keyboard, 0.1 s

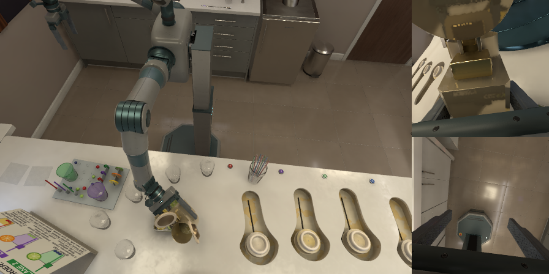R -738 805 1171, 0 100 0, 9 0 100, 128. L -71 1073 260, 67 52 -52, -74 46 -49, 86. Base. Camera 1202, 1 83 55, 100 -1 0

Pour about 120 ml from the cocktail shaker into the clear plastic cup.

L> a15 r4 i2 e3 x10
